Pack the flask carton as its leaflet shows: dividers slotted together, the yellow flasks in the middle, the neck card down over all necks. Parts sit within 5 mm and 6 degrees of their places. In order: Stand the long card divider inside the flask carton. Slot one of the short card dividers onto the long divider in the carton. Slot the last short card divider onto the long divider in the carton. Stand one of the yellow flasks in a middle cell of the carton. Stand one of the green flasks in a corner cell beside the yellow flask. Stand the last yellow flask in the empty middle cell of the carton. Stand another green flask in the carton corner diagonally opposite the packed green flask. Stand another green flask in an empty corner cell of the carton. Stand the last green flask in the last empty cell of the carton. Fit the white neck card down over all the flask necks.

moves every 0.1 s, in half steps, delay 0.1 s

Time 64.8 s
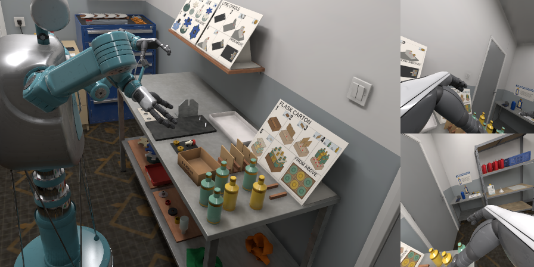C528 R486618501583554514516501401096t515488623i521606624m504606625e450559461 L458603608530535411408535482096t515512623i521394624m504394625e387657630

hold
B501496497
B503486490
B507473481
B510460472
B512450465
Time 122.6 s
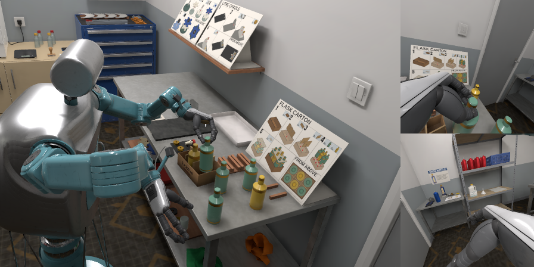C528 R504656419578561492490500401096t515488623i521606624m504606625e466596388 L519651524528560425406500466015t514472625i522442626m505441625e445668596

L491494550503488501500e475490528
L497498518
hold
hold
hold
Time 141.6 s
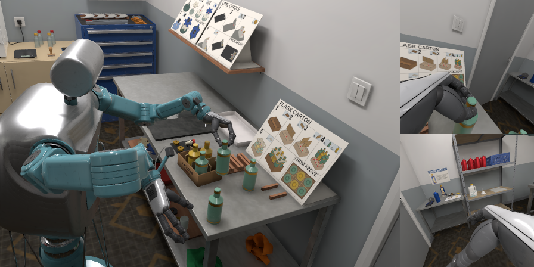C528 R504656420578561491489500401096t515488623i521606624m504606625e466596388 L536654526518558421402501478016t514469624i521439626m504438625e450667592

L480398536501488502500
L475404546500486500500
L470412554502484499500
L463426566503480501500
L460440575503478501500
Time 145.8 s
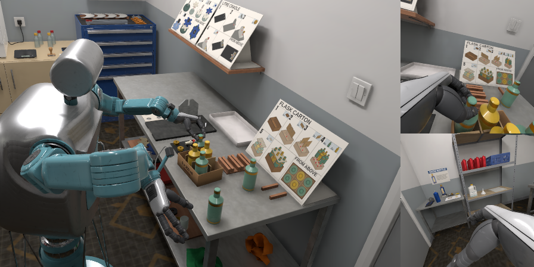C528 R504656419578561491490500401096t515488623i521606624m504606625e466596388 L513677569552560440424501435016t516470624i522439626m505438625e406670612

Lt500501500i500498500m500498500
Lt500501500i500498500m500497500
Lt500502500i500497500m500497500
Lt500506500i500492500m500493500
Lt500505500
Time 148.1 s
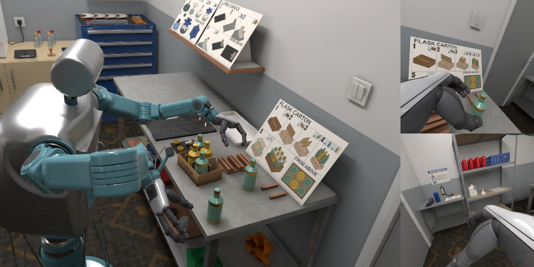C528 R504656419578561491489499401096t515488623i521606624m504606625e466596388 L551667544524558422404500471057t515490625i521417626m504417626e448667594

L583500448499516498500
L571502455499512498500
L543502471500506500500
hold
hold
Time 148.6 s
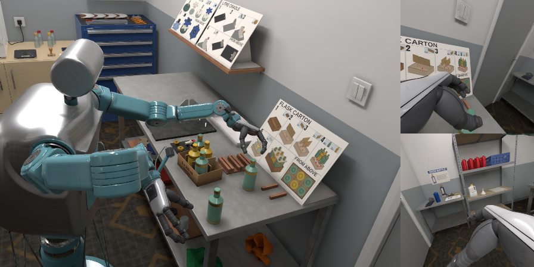C528 R504656419578561491489500401096t515488623i521606624m504606625e466596388 L567667533514557419402500483057t515490625i521417626m504417626e466657576

hold
hold
hold
hold
L500520493t500496500i500502500m500503500
L502538485t500494500i500504500m500505500
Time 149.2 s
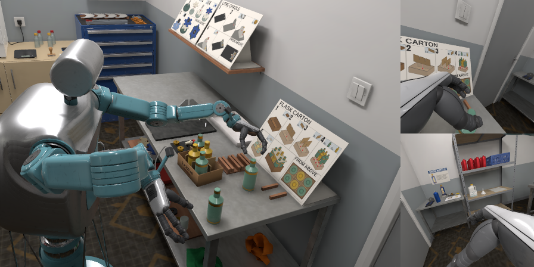C528 R504656420578561491490500401096t515488623i521606624m504606625e466596388 L567667533515557419402500482057t515489625i521417626m504417626e466657576

L502544485m500505500
L502538492t500496500i500505500m500506500
L501532497t500496500i500506500m500506500
L500524500t500496500i500506500m500506500
L500514500t500496500i500506500m500506500
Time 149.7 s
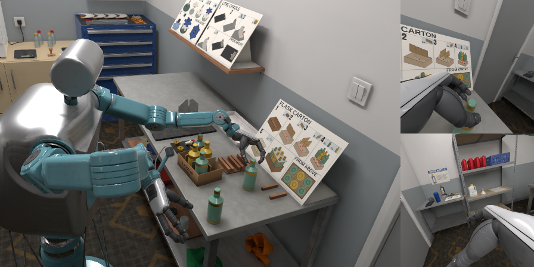C528 R504656420578561491490500401096t515488623i521606624m504606625e466596388 L567677530515557419402500482042t515482625i521424626m504426626e465661573

Lt500496500i500507500m500506500
Lt500496500i500507500m500506500
Lt500495500i500507500m500506500
Lt500495500i500507500m500506500
Lt500495500i500507500m500506500
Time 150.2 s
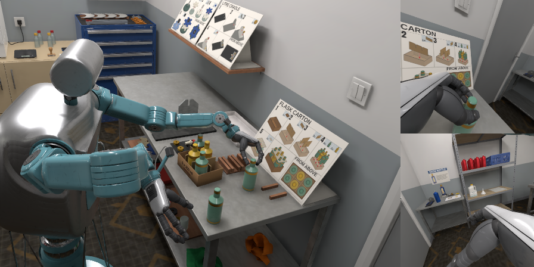C528 R504656419578561491490500401096t515488623i521606624m504606625e466596388 L567678530515557419402500482026t515476625i521435626m504435626e465662573

Lt500494500i500507500m500506500
Lt500494499i500507499m500506499
Lt500498499i500503499m500501499
Lt500492498i499506498m500502499
Lt501485496i499508497m500504498
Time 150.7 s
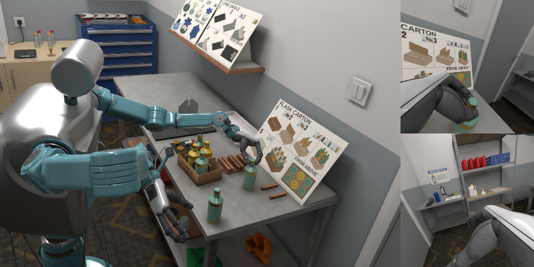C528 R504656419578561491490500401096t515488623i521606624m504606625e466596388 L567678530515557419402500482018t515474625i522441626m504440626e465662573

Lt501482495i499511496m500505498
L498496501
L496474500i499512496m500506498
L492448503500496500500
L480424506502490499500
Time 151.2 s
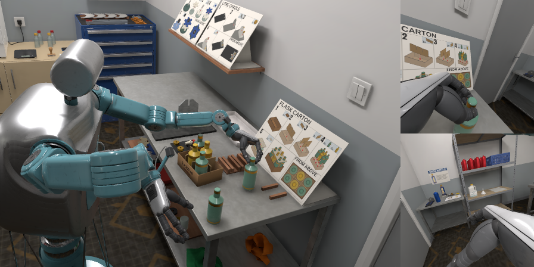C528 R504656420578561491490500401096t515488623i521606624m504606625e466596388 L567675531515557420402500482016t515472624i521441626m504440626e465661574

L464416511502484499500
L447420517500480500500
L433430521501476502500
L421444524501472502500e456506561
L413456527501470502500
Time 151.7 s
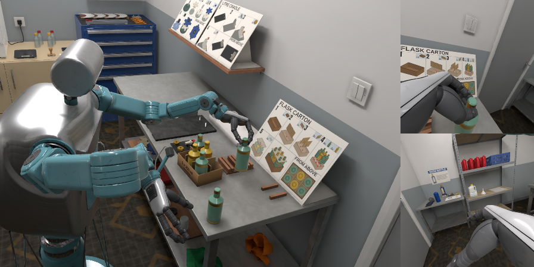C528 R504656420578561492490500401096t515488623i521606624m504606625e466596388 L557657534527559424406500467016t514472624i521441626m504440626e458661586

L409470529501468502500
L411478528503468501500
L422486523502470503500
L437492521502474503500
L464498513501484502500
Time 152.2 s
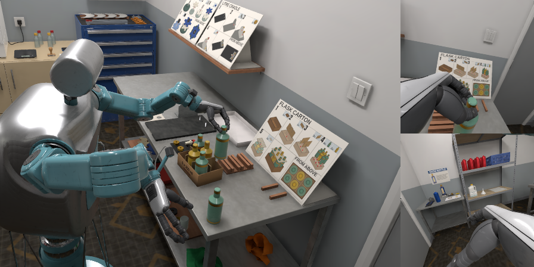C528 R504656420578561492490500401096t515488623i521606624m504606625e466596388 L533649542549560437421501439016t514472624i521441626m504440626e447664597

hold
hold
Lt503483495m500506497
hold
hold
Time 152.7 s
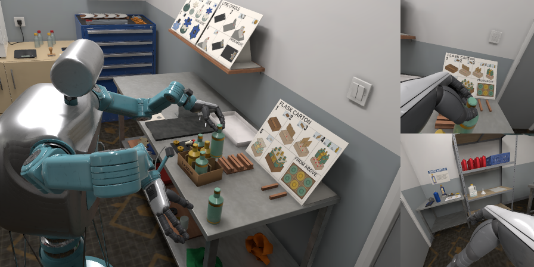C528 R504656419578561491489500401096t515488623i521606624m504606625e466596388 L531649544552561439424501436015t515472624i521441626m504440626e445665599

hold
L501514497499500503500
L501530497498500504500
L501544497
L500546500
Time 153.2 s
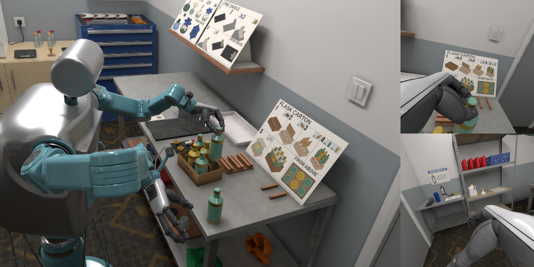C528 R504656419578561491490500401096t515488623i521606624m504606625e466596388 L531653543550561439424499436015t515472624i521441626m504441625e445666598

L493536504
L487526506
L487522506e477504512
L492524505e480504510
L497532502e482510505
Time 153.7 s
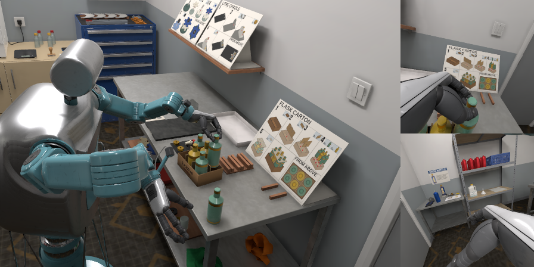C528 R504656420578561492490500401096t515488623i521606624m504606625e466596388 L529662544551561439423499436015t515472624i521441626m504441625e439670600

L500542500e481516500
L503552501e479522497
L503560501e478524495
L502550499e481518496
L500532500e487510499
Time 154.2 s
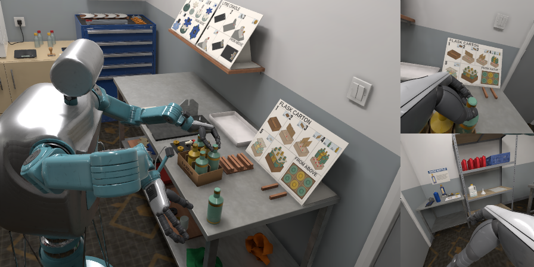C528 R504656420578561491490500401096t515488623i521606624m504606625e466596388 L529675544550561439423499436015t515472624i521441626m504441625e434674600

L500514500
L500504500
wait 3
Lt501492498i500506498m500503499
Lt500499500i500501500m500501500
Lt500501500i500499500m500499500
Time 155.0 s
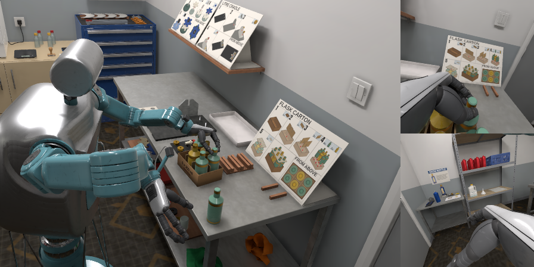C528 R504656419578561491490500401096t515488623i521606624m504606625e466596388 L529677544551561439423499436016t516472624i521441626m504441625e432676600

Lt500501500i500498500m500498500
Lt500501500i500497500m500497500
Lt500502500i500497500m500497500
Lt500507500i500489500m500490500
L500500500
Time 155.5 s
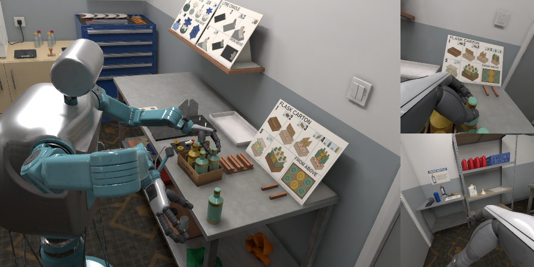C528 R504656419578561491490500401096t515488623i521606624m504606625e466596388 L529678544550561439423499436023t516475625i521437626m504437625e432676600

Lt500504500i500493500
Lt499500500i500498499
Lt500497500
hold
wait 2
L501476494500502500500t500505500i500494500m501494500
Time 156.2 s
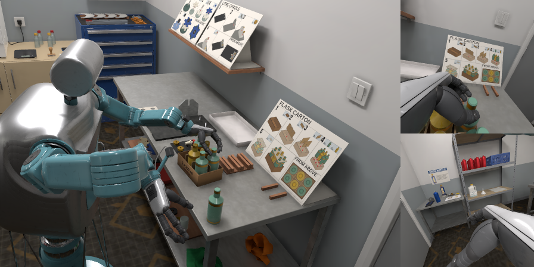C528 R504656419578561491490500401096t515488623i521606624m504606625e466596388 L529678544550561439423499436033t515478625i521429625m504429625e432676600

L502454485499508498500t500511500i500489500m501489500
L503454460499520498500t500512500i500489500m500489500
L503472434499532498500m500493500
L506484419499536498500
L507488413499538498500
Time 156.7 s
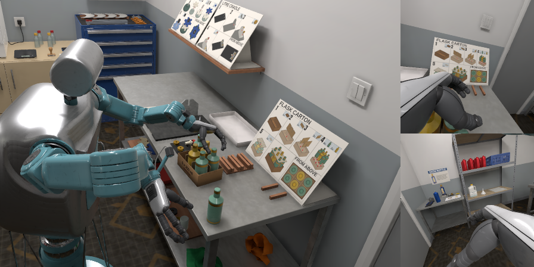C528 R504656420578561491489500401096t515488623i521606624m504606625e466596388 L529669534540560431414499449056t515489625i521418625m504417625e437673598

L506492411497538499500e542488473
L505494407497538499500e545488470
L505496402499536498500e545492460
L507496399499536498500e547492451
L506498397497536499500
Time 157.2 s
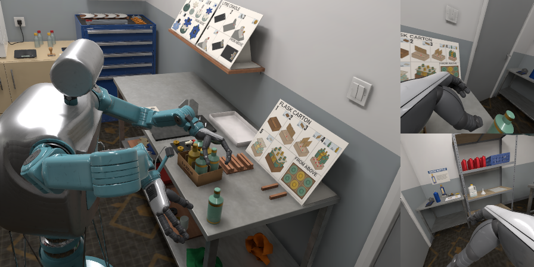C528 R504656420578561491489499401096t515488623i521606624m504606625e466596388 L530668508515559421402500481058t515490625i521417625m504417625e449671590

L506500397497534499500
L505500400497530499500
L504498412497524499500
L502500447
L500500481500504500500
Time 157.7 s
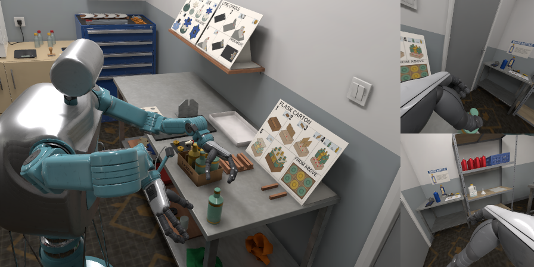C528 R504656419578561491489500401096t515488623i521606624m504606625e466596388 L530667483493557418400500508058t515490625i521417625m504417625e460668574

L500500500
hold
hold
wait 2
L500520493t500494500i500505500m500505500
L499538487
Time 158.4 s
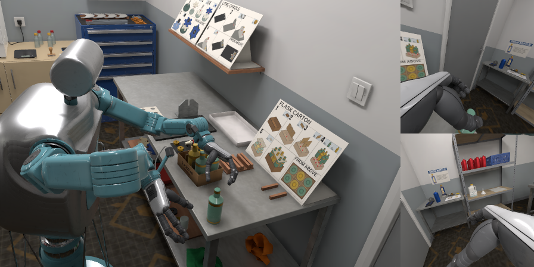C528 R504656420578561491490500401096t515488623i521606624m504606625e466596388 L530667483493557418400500509058t515490625i521417625m504417625e461668572

L499542487i500505500m500505500
L498536494t500496500i500505500m500505500
L499532498t500496500i500505500m500505500
L500526500t500496500i500504500m500505500
L500514500t500496500i500504500m500505500
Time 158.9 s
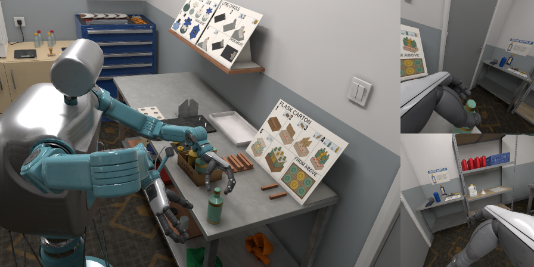C528 R504656419578561491490500401096t515488623i521606624m504606625e466596388 L530677480493557418400500509043t515483625i521425625m504425625e459672570

L500506500t500495500i500504500m500505500
Lt500495500i500504500m500505500
Lt500495500i500504500m500505500
Lt499495500i500504500m500505500
Lt499495500i500504500m500505500
